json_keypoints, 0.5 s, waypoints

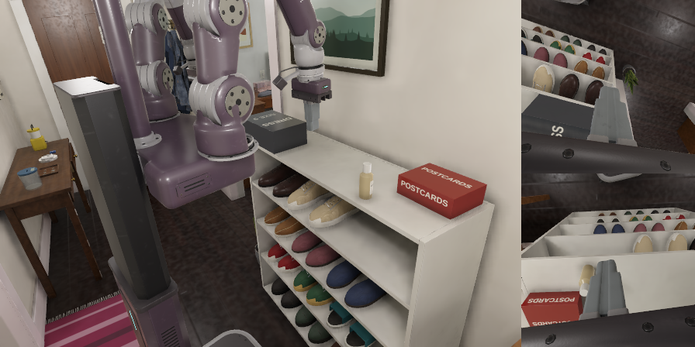R 344 -185 243, 5 2 -100, 2 100 2, 0. L 339 387 236, 5 -1 -100, 2 100 0, 0. Camera -269 -778 527, 53 73 -44, 78 -62 -9
{"right": {"points": [337.4, -187.2, 362.8, 343.5, -194.8, 242.8, 343.9, -174.8, 243.2]}, "left": {"points": [332.3, 387.6, 355.9, 338.8, 396.9, 236.0, 338.4, 377.0, 236.1]}}

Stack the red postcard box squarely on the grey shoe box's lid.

{"right": {"points": [368.9, -257.6, 333.1, 385.8, -263.5, 214.0, 386.7, -243.5, 214.8]}, "left": {"points": [379.4, 285.1, 328.9, 398.1, 289.6, 210.0, 396.9, 269.6, 210.8]}}
